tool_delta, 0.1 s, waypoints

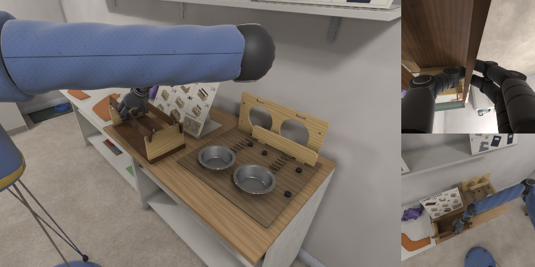R -336 527 938, -49 80 34, -73 -16 -67, 4, tips 0 -14 175, 15 14 177, -15 12 177. Base. Camera 685, 0 56 83, 100 0 0

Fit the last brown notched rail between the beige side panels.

R503502506511502492496t500522489i500482493m500481492 B500501500
